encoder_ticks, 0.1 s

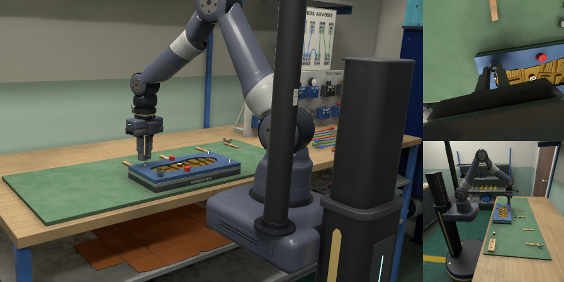R joints -18 40 87 1 53 10, 498 146 84, 0 1 -100, 14 -99 -1, 18. Torso joints 522. Base. Camera -616 796 457, 75 -62 -24, -63 -78 4
1841,2504,3041,2054,2646,2161,18,522,0,0,2048

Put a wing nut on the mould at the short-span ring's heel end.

1844,2505,3044,2053,2642,2154,9,522,0,0,2048
